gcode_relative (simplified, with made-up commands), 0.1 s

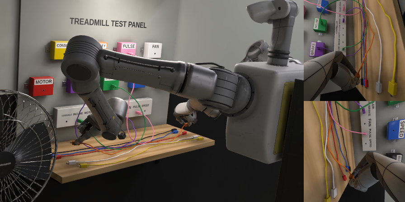R 650 -297 74, 22 -67 -71, 95 31 1, 1, tips 16 37 134, 18 61 135, 7 48 67, -11 47 60. L 641 316 78, 47 53 -71, -76 65 -2, 0, tips 17 -38 133, 18 -61 135, 7 -48 68, -11 -46 60. Base. Camera -646 1217 588, 70 -69 -21, -68 -72 10

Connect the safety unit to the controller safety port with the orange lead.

T1 G91 G1 X-4.9 Y17.9 Z16.6 A-0.1 B0.0 C3.9 S0.0
T2 G91 G1 X-5.0 Y-5.4 Z23.2 A-1.0 B-0.3 C-2.4 S0.1
T2 M100 (thumb) 1.3 0.7 0.6
